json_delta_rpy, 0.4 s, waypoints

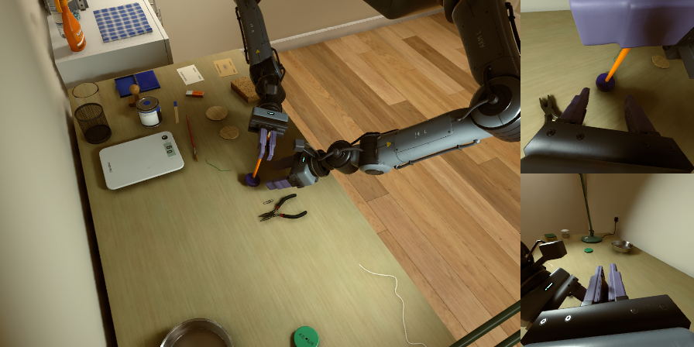R 487 243 904, 46 87 -15, 87 -42 25, 11. L 455 234 797, 63 -53 -57, -64 -77 0, 62. Base. Camera 774 869 1611, -26 -61 -75, -92 40 0

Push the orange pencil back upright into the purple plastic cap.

{"right": {"position": {"x": 11.0, "y": 4.3, "z": -1.9}, "rotation": {"roll": 2.8, "pitch": 11.0, "yaw": -11.1}, "grip": 0.11}, "left": {"position": {"x": 0.1, "y": 0.3, "z": 0.1}}, "base": {"forward": 0.1, "left": 0.0, "turn_left": 0.0}}
